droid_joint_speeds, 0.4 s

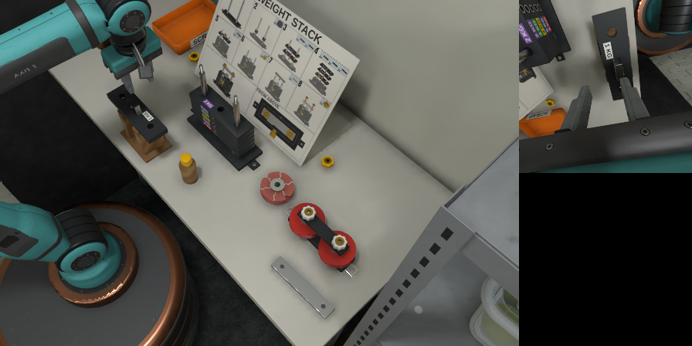R joints 31 -27 112 8 96 -97, 338 -134 214, 5 12 -99, -91 40 0, 40. Camera -195 -677 1001, 47 22 -85, 43 -91 0

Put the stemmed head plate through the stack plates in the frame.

[0.24, -0.06, 0.18, 0.36, 0.03, -0.23, 0.64]
